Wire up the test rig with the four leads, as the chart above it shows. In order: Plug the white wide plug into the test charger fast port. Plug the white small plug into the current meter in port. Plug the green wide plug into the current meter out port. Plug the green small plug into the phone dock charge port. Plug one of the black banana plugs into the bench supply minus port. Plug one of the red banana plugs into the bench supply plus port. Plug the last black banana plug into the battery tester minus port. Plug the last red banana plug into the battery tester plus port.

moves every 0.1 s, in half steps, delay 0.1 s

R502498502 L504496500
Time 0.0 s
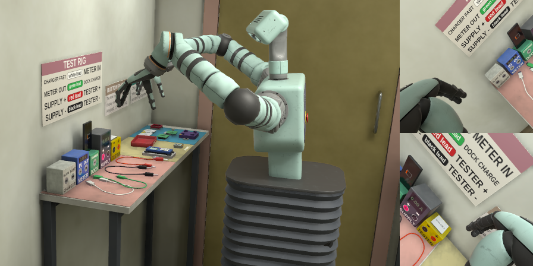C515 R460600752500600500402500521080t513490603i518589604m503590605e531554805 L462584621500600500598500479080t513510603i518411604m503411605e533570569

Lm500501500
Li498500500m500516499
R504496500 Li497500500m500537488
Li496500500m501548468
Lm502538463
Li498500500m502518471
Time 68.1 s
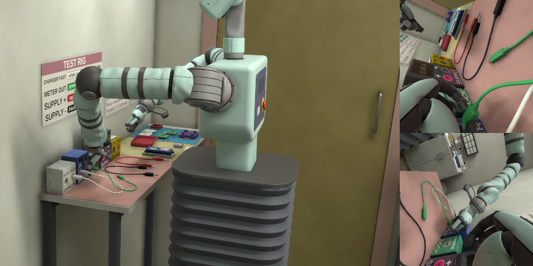C515 R443634731452586482483471406006t515526591i515554592m505537562e523566786 L417658687465593511478504402006t514474590i517449591m506462552e433568606

Lt501495498i500506497
L505496497
hold
hold
L497498497500502498500
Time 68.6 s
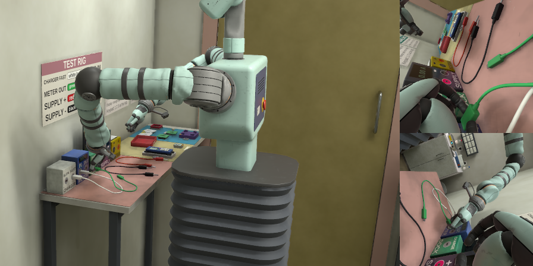C515 R443634731452586482483471406006t515526591i515554592m505537562e523566786 L419658687465593511478504402006t515475591i515449592m506462552e433568606

L495498495499502496500
L495496495499500494500
L495496495499500494500
L497496497
L497498497
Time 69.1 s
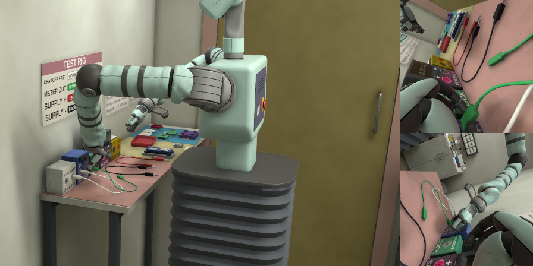C515 R443634731452586482483471406006t515526591i515554592m505537562e523566786 L418658686469595510478503403006t515475591i515449592m506462552e433565608

L496498499
L496498499t500494497
L495498497
hold
L498498499i501507497
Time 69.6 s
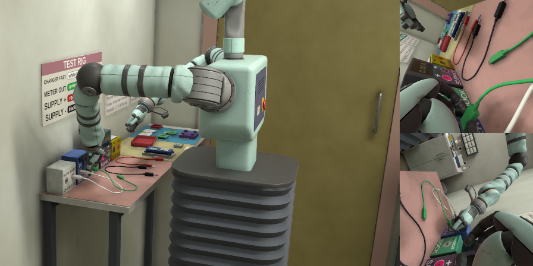C515 R443634731452586482483471406006t515526591i515554592m505537562e523566786 L416658686469595510478503403006t515474590i515449592m506462552e433565609

L496498499t500493497i501508496
Li501507496
Lt500494498
Lt500492497i502508495
Lt500491496i502510495
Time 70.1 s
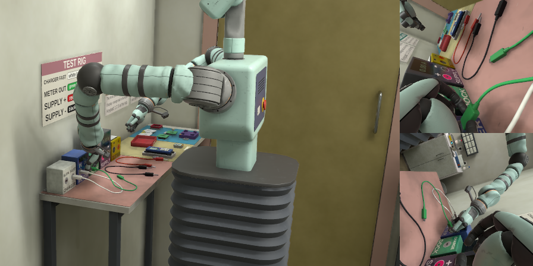C515 R443634731452586482483471406006t515526591i515554592m505537562e523566786 L416658687469595510478503403006t515474590i515449591m506462552e433565609

R500498494 Lt500489495i502511494
R498502484502502501500 Lt500487495i502513493
R493506473505504505500 L498498499501502498500t501487494i503513492
R487510458511504510500
R484516444513506511500
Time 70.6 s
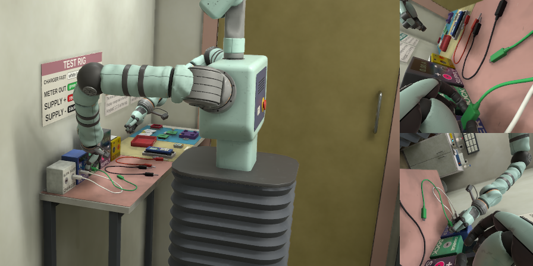C515 R442636727449585485482473406006t515526591i515554592m505537562e520566786 L416658687470595511477504403006t515474590i515449591m506462552e433565610

R478520429516508514500 L500498498
R475524418519508518500
R470528408521508519500
R469530405524508521500
R471530402526508520500
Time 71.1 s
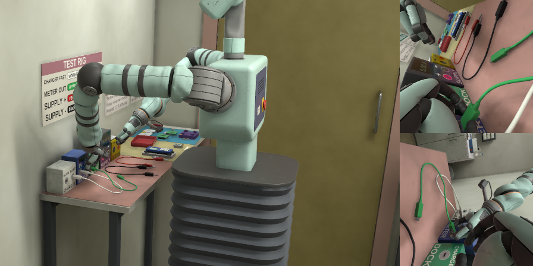C515 R434643707436577503478486403006t515526591i515554592m505537562e495568775 L416658687470595511477504403006t515474590i515449591m506462552e433565610

R472532406524508521500
R471534419521506517500
R472534433516504513500e445546429
R474534455e463534445
R475534475
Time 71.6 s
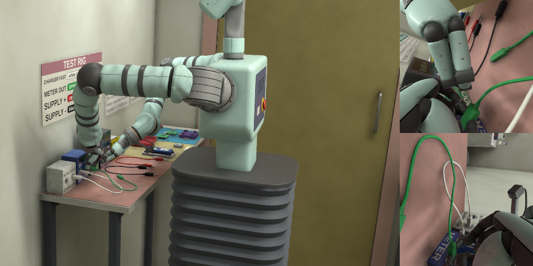C515 R426652686426565520474500403006t515526591i515554592m505537562e477579756 L416658687470595511477504403006t515474590i515449591m506462552e433565610

R482526492
R488516501
R494506501
hold
hold
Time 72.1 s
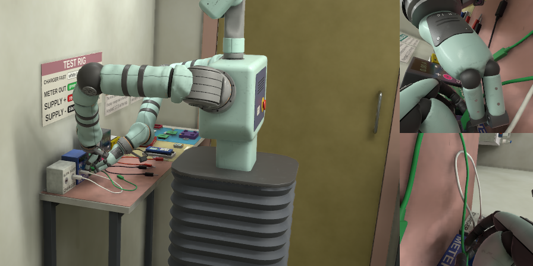C515 R421658684426565520474500403005t515526591i515552592m505537562e476582753 L416658687470595511477504403006t515474590i515449591m506462552e433565610

Rt500502500i500497500
Rt500500499i500499499
Rt501505498i501495498m500500498
Rt500503500i500497500m499500500
R500496498t500503499i500496499m500500499
Rt500499501i500500501m500500501
Rt500501499i500498499
Rt500506497i501494497m500500498
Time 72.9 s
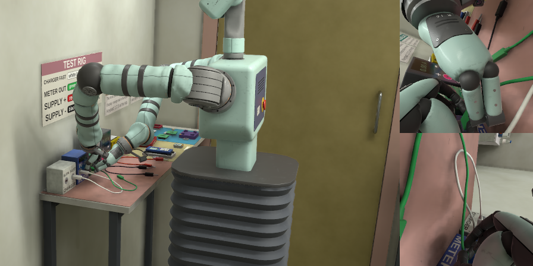C515 R421658684426565520474500403001t515529590i515549591m505536562e476582753 L416658687470595511477504403006t515474590i515449591m506462552e433565610

Rt500501500i500499500m500500501
Rt500499501i500502501m500500501
Rt500498502i499504503
R500498500
R496498501i500501501
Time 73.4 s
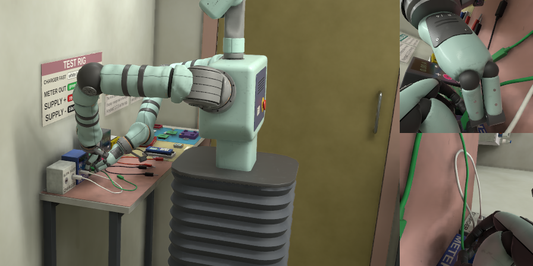C515 R421658685426565520474500403001t515530591i515549592m505536563e476582753 L416658687470595511477504403006t515474590i515449591m506462552e433565610

R494498501
R494496500
R494496500
R492498502t499500500 L500498498
R490498502t499500500i499500500 Lt499491496i502510495
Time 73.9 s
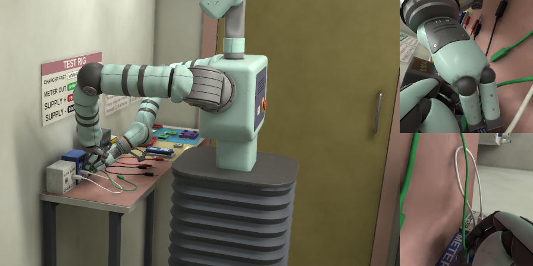C515 R420658685426565519474500403000t516530590i516549591m505536563e476582753 L416658687470595511477504403006t515474590i515449591m506462552e433565610

R490498502 L500498500t499492497i501508496
R488496503t498500500i499501501 L500498500t499491496i501510495
R487496505 Lt500495498i501506497
R487498505 L500498500
R485498506t497499501 L500498500t501493497i502508496
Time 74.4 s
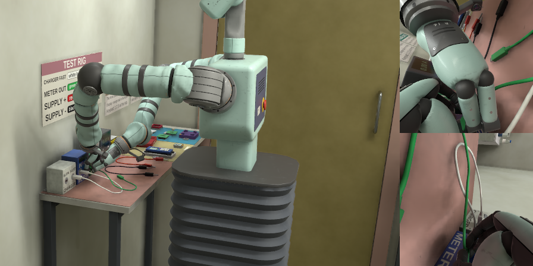C515 R419658685426565519474500403000t516530590i515549591m505536563e476582753 L415658687470595511477504403006t513474591i515449592m506462552e433565610

R483498506i499502502 L500498500t501492496i502509494
R483496506t497498502 L500498500t501490496i501510494
Lt501489495i501511493
R483498506t496498502 Lt502487494i502513492
Ri499503503 Lt502489495i503512493
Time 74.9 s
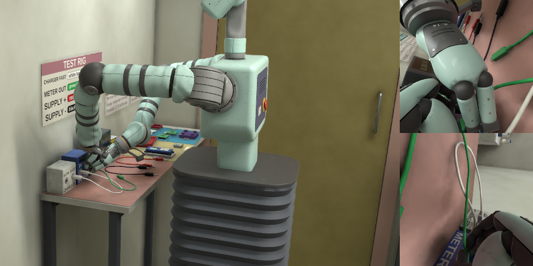C515 R419658685426565519475500403000t516530589i515548590m505536563e476582753 L415658687470595511477504403006t513474591i515449592m506462552e434565611

Lt502490495i502510494
Rt496494502i498507503 Lt501488495i501512493
R490498502t495493503i498508504 Lt502487494i499513492
R498498500t495492503i498509504 Lt502488494i501511493
R506498499t495492503i498509504 Lt503493497i502508496
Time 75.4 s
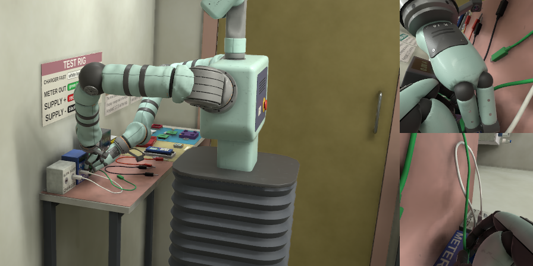C515 R419658685426565519474500403004t515528590i514553593m505537563e476582753 L415658687470595511477504403006t513475591i515449592m506462552e433565611

R512496497t496493502i499503500 Lt503491496i502509495
R516486496t497494502i500498498 Lt502490495i502510494
R522474498t502501499i501496497 L501498498t502488495i502511494
R530464513499500496500t503503498e505462519 Lt502487494i502512493
R536460534497500488500t503504498 Lt502486494
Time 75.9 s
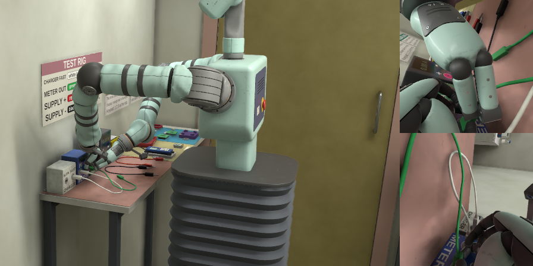C515 R424653686427565519474500403010t512523591i515554592m505536563e477578756 L415658687470595511477504403006t514475590i517450591m506462552e433565610

R540460558495500481500t502503499i500499500 L500498498
R540464576494500477500 L500498500
R536468577495500479500 L500498500
R530472571495500481500
R522478554496500484500
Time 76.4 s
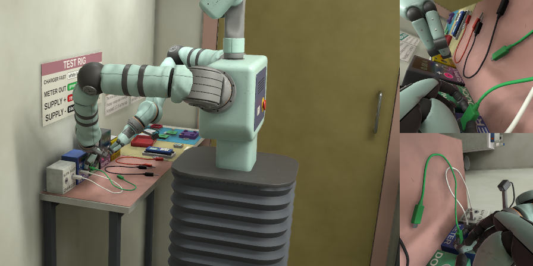C515 R434645704440579516474500403007t514525590i515554592m505536563e489562770 L415658687470595511477504403006t514474591i518450591m506462552e433565610

R515484535497500488500
R509490518
hold
hold
hold
R505494513498500499500 Lt501493497i499507496
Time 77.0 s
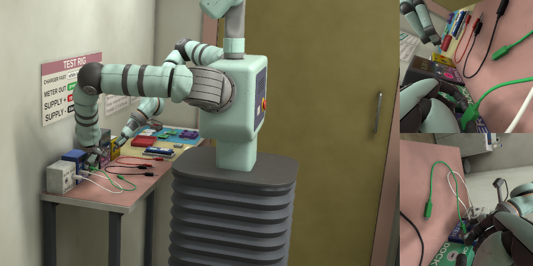C515 R436643709444582515474500403007t514525590i515554592m505536563e493558773 L415658687470595511477504403006t514474591i518450591m506462552e433565610

R510490532493498498500 L502498500t499500500i500501500
R515486552489496497500 Lt500501500i500499500
R520484569486496495500 L502496500t500502500i501498500
R525480580483496496500 L505486497t500503500i501497500
R529478588481496497500 L509472496
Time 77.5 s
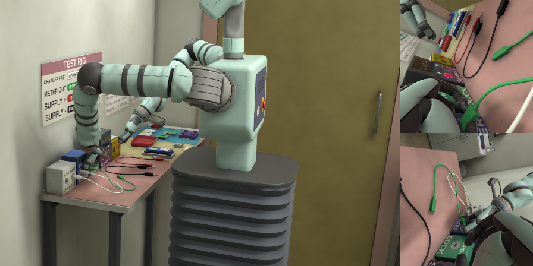C515 R439641722446584505477491403007t514525590i515554592m505536563e510558782 L415658687470595511477504403008t514476591i518448592m506462552e433564610

R530478593483494496500 L519454495500502500500t500502500i500498500
R528478592482494494500 L528442495498506500500t500500499i498498500m500501504
R526480584482494494500 L535456499499518502500t500499500i498498500m500502506
R523482573483494496500 L539478507499528504500i497499500m500501507
R516486556487496497500 L540492510499534504500i498499500m500501506
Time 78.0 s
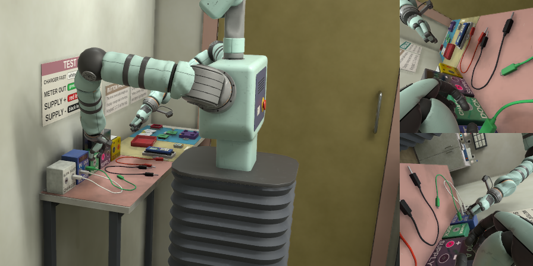C515 R447636746450586488481476405007t514525590i515554592m505536563e529560787 L421647687470594513468503405011t514477590i517445592m506463557e434553610

R512490538491498498500 L537496509499534504500m500500504
R506492517 L537496509501534504500i499500500
L540498510501534504500
L540504510501534504500m500500501
L539512509501534504500
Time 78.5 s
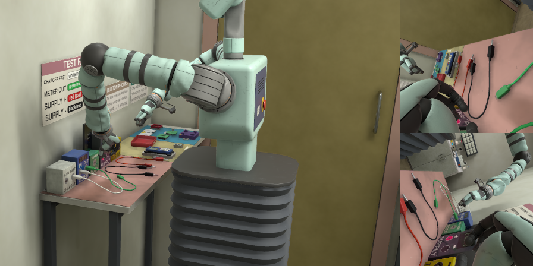C515 R449634753451586482482470406007t514525590i515554592m505536563e531560787 L432647691471593522439500420010t514477591i515444592m506464562e435552616

L537518509500530502500
R501498498 L533522508500528500500
L524518506500522500500
L517512504500514500500
hold
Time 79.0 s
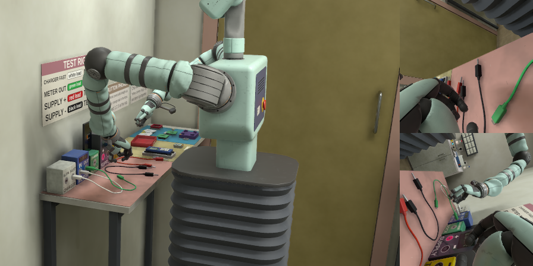C515 R449634753451586482482470406007t514525590i515554592m505536563e531560787 L440653694477593529421500438010t514477591i515444592m506464562e436556621

L503498497500502500500
hold
hold
L502512500t500503500i500497500
L502528500
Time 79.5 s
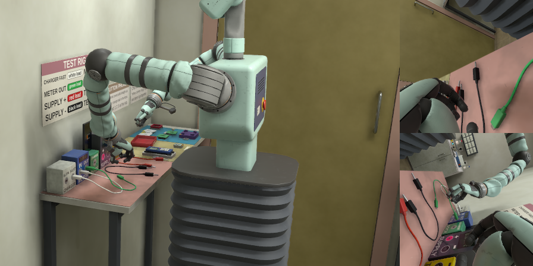C515 R449634753451586482482470406007t514525590i515554592m505536563e531560787 L441654694477593529420500440011t514477591i515444592m506464562e436558622

L502534500502500500500t500502500
L501534498
L501532498
L501528498
L501524498
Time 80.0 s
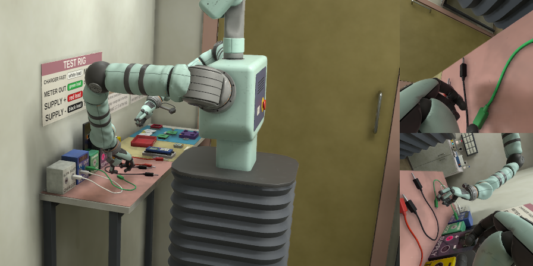C515 R449634753451586482482471406007t514525590i515554592m505536563e531560787 L441664694478593530420500440014t514479591i515441592m505464562e436567622

L503518497
L501512498
L501508498
hold
hold
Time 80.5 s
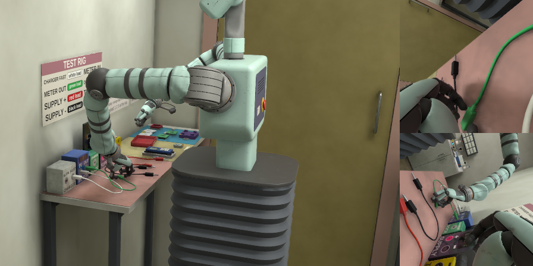C515 R449634753451586482482470406007t514525590i515554592m505536563e531560787 L441668694478593530420500440014t514479591i514442591m506464562e437570622

L501500498t501497500i500502500
Lt500495500i500505500
L501498498
Li500504500
Lt501498500i501504501
Li501504501
Lt501499500i501504501
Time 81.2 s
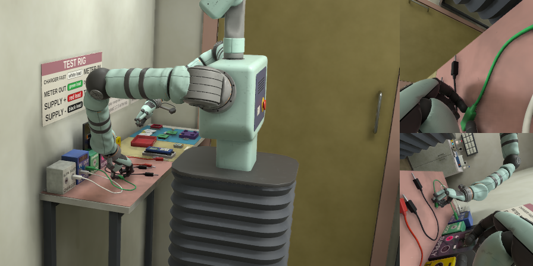C515 R449634753451586482482470406007t514525590i515554592m505536563e531560787 L441667695478593530420500440006t514474591i515447591m506464562e437570622

Lt500498500i500505500
Lt500497500i500505500
Lt500500499i500502499
Lt500494497i501506497m500500498
Lt501489494i502510494m500500497
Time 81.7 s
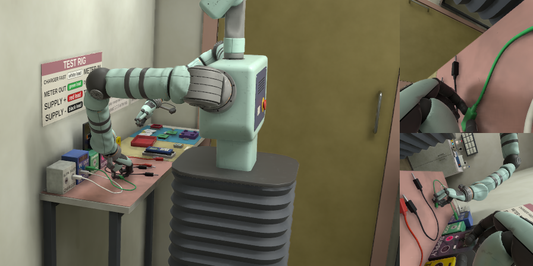C515 R449634753451586482482470406007t514525590i515554592m505536563e531560787 L441667694478593530420500440003t515473591i515451592m506464562e437570622

hold
Lt501489494i502511494m500500497
Lt501488494i502511493m500500497
Lt502487493i503513493
Lt501488495i501512494m500500497
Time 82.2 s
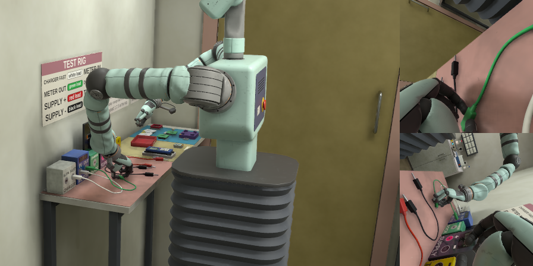C515 R449634753451586482482470406007t514525590i515554592m505536563e531560787 L441667695478593530420500440002t515472590i518451591m506464558e437570622

Lt502487494i499512494
Li501513493m500500497
hold
Lt503486493m500499498
hold
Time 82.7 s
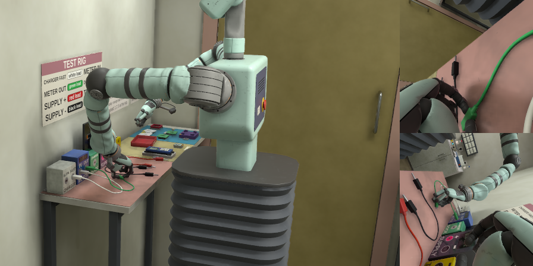C515 R449634753451586482482470406007t514525590i515554592m505536563e531560787 L441667694478593530420500440002t514473591i516452592m506464554e437570622

L502496500
L501484498
L501466498t501488494i502511494m500499499
L501442498500498500500t501492496i502507496
L500428500500494500500t500494497i501506497
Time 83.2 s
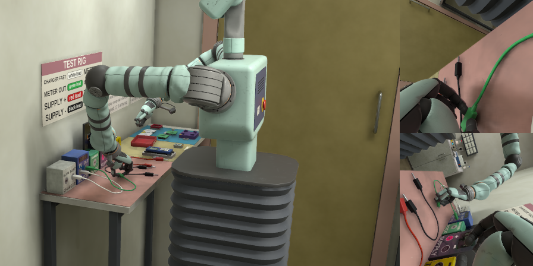C515 R449634753451586482482470406007t514525590i515554592m505536563e531560787 L441663694478593530420500440003t515473591i515451592m506462553e436564622

L493438504500484500500t501493496
L484458508502472500500t500494497
L480478509502464500500
L480492511502464500500
L480498511502464501500
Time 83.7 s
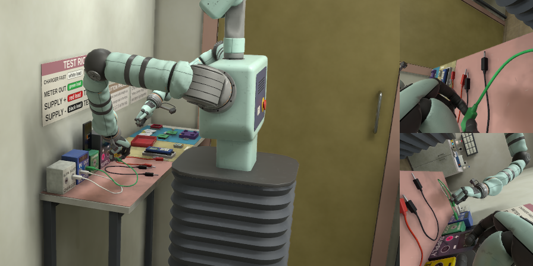C515 R449634753451586482482470406007t514525590i515554592m505536563e531560787 L437651697471593525436501423004t515473590i515451592m506462552e436557619

L480498511500462502500
L482496511500462502500
L482498511502466501500t501493497
L476510510502472501500
L469522510502478501500
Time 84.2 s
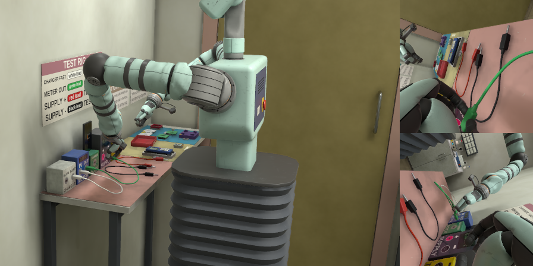C515 R449634753451586482482470406007t514525590i515554592m505536563e531560787 L431652700464592515465501406004t515473590i515451592m506462552e435562619

L471528507500488500500
L478524504t501492496i502508495
L490514501500500502500t500493497i501507496
Lt500494497i501506497
L501496498
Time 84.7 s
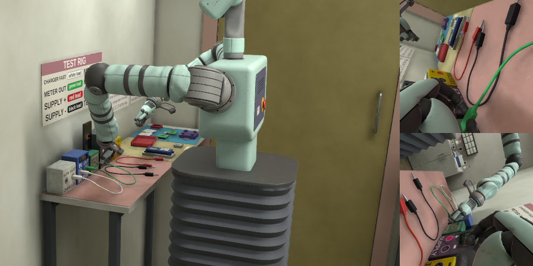C515 R449634753451586482482470406007t514525590i515554592m505536563e531560787 L425658702463592512473501404004t515473590i515452592m506462552e436567621

hold
hold
L498498499500500498500
L496498499499502494500
L494496501499502494500
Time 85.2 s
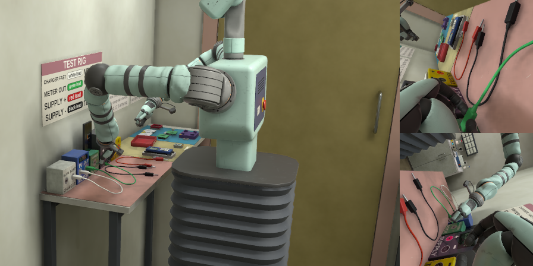C515 R449634753451586482482470406007t514525590i515554592m505536563e531560787 L424658702464592512472501404004t515473590i515452592m506462552e436566622

L492496502499502494500
L494496500499502494500
L496494499
L498496499500500498500
L498498499
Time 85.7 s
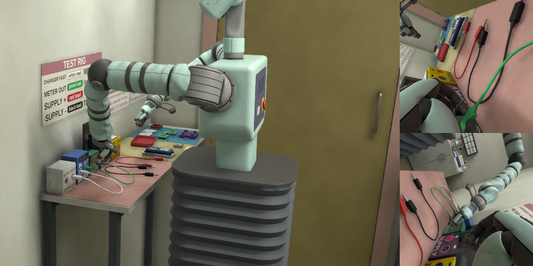C515 R449634753451586482482470406007t514525590i515554592m505536563e531560787 L422658703468594511471501404004t515473590i515452592m506462552e438564626

L498496499
L498496499
L497498497
L497498497
L495496497
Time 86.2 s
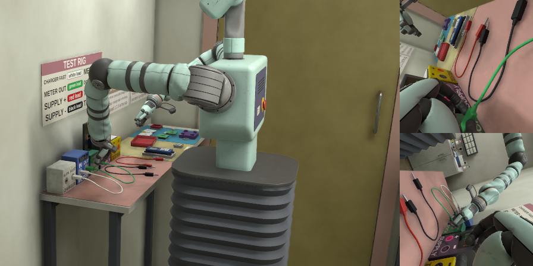C515 R449634753451586482482470406007t514525590i515554592m505536563e531560787 L421658703469594511471501404004t515473590i515451592m506462552e438564626

L496496499
Lt501492497i502507496
Lt501491496i502509495
Lt501490495i502510494
Lt500488494i501511493
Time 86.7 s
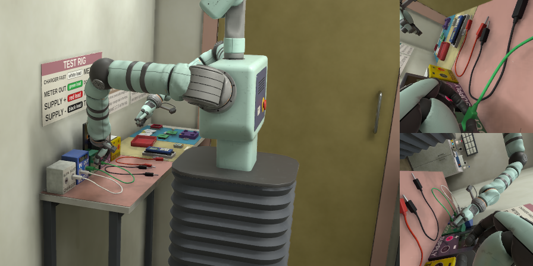C515 R449634753451586482482470406007t514525590i515554592m505536563e531560787 L421658703469594511471501404003t516473590i516452592m506462552e438564627

Lt500487494i501512493
Lt500486493i500512492
Lt501486493
hold
hold
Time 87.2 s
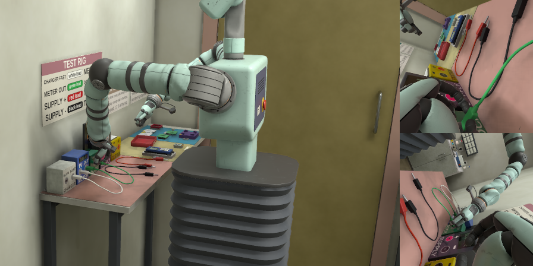C515 R449634753451586482482470406007t514525590i515554592m505536563e531560787 L421658703469594511471501404003t515473590i518452592m506462552e438564627

hold
hold
hold
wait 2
R497500486502500501500 L500498498502498500500
R493504473505502503500
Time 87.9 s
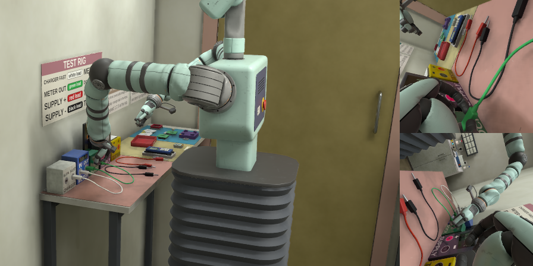C515 R449634753451586483482471406007t514525590i515554592m505536563e530560787 L421658703469594511471501404003t515473590i517452592m506462552e438564626

R490508459508504506500 L500498500502496501500
R485512450511504510500 L500498500502496501500
R482516437514506513500 L500498500504496499500
R477520425516508514500 L498498500504496499500
R474522416517508516500
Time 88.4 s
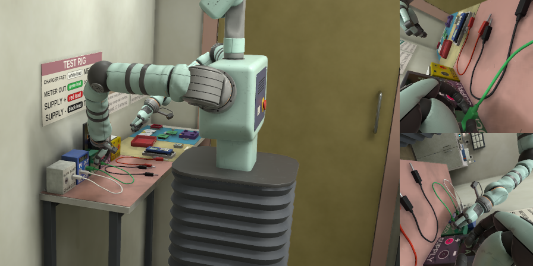C515 R444638740444582493480478404007t514525590i515554592m505536563e525564787 L421658703468594512475504403003t515473590i517452592m506462552e437567624

R470524408519506516500
R470526407521506517500
R470526407521506517500
R470526408519506518500 L500496498
R471526412519506518500e425556457
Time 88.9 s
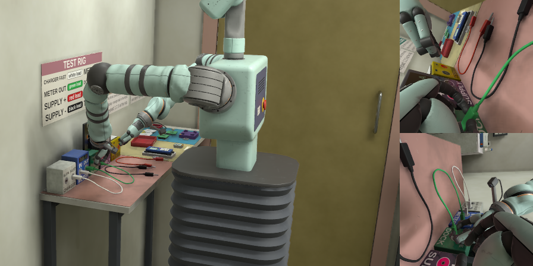C515 R435646716432572511477492403007t514525590i515554592m505536563e508578781 L420658703468594512475504403003t515473590i517452592m506462552e437567624

R474530424516504513500
R474534440511502510500
R476534463 Lt502486493
R477530481502500501500
R482522494
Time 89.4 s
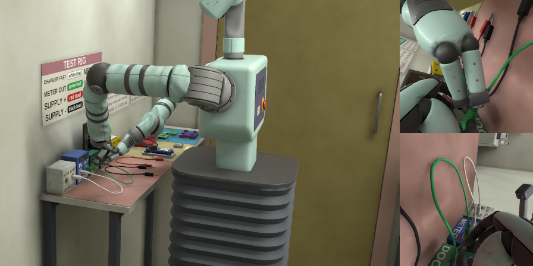C515 R428655701426565519474500403007t514525590i515554592m505536563e495590770 L420658703468594512475504403003t515473590i517452592m506462552e437567624

R490514501
R496504501
hold
hold
R501498498
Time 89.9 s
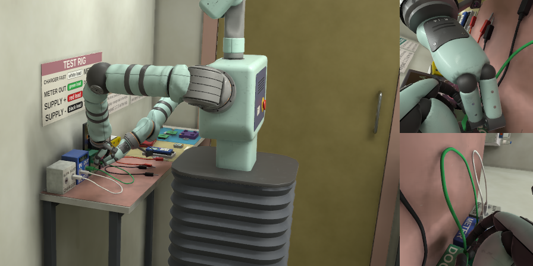C515 R425658701426565520475500403007t514525590i515553592m505536563e495591770 L420658703468594512475504403003t516473590i517452592m506462552e437567624

Rt500501500i500497500
Rt500503500i500495500
hold
Rt500503500i500497500
hold
Rt500498500
Rt501502498i501496498m500500499
Rt500501500i500499500m499500500
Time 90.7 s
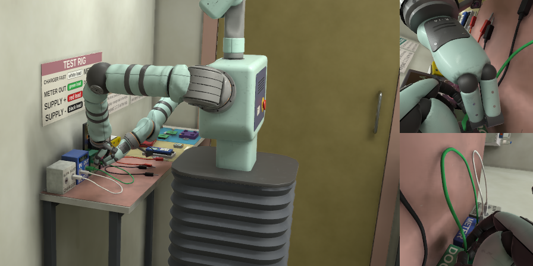C515 R425658701426565520475500403002t515528590i515548592m505536563e495591770 L420658703468594512475504403003t516473590i517452592m506462552e437567624

Rt500503499i500497499m500500499
Rt501506498i501494497m500500498
Rt500501500i500501500m500500501
R498498500t500500501i500503501m500500501
R496496501i499504501
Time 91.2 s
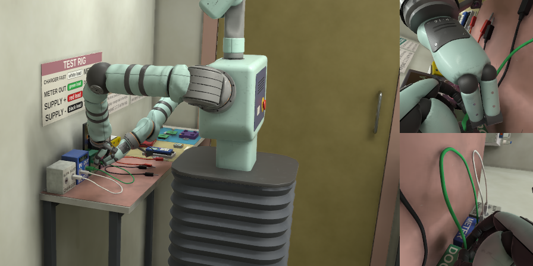C515 R425658701426565520475500403000t515531590i516547591m505536562e495591770 L420658703468594512475504403003t516473590i517452592m506462552e437567624

R496496499 Lt503486492
R494498500i500501500
R494498501i500499500 L500498500t502487493i500511493
R494496501 Lt502486493i500512492
R492498500t499499500 Lt502487494i500511493
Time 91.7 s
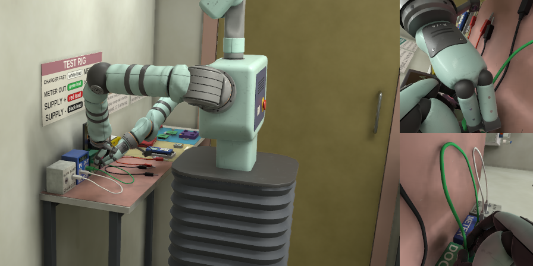C515 R424658701426565519475500403000t516531590i515548591m505536562e494591769 L420658703468594512475504403003t517473590i518452592m506462552e437567624

R492498500 Lt502486493i500512492
R490498502t498499501
R486498503
R486498503 L500498498i502512493
R486496503t497500501i499502502
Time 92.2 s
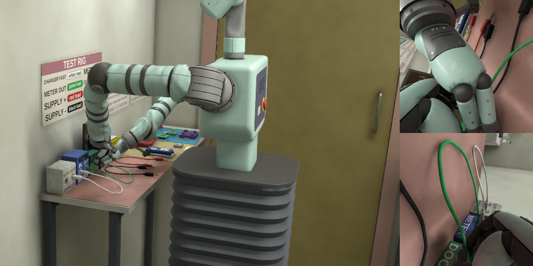C515 R423658702426565519475500403000t516530590i516547590m505536562e494591769 L420658704468594512475504403004t516473591i515452592m506462552e437567624

R484496504t497500502 L501498498
R483498504i499503503 L501498498
Rt496499502 L502498500
hold
Rt495499502
